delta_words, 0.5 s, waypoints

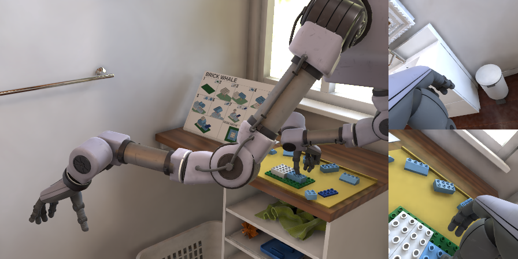R 400 712 1572, -3 100 0, 77 3 64, 39, tips 14 21 123, 23 75 125, 5 75 125, -11 40 66, -27 37 59. L -311 606 1020, 0 100 0, 89 0 -46, 96, tips 15 12 123, 26 -105 124, 5 -106 125, -16 -106 122, -40 -102 103. Base. Camera 758, 0 34 94, 100 -1 0

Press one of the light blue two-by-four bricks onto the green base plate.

R right 2 up 10 away 2 tipright 2 open 7t502494503i500502500m500502500r500500500l500500500 L up 1 near 2 tipaway 0 B500500500
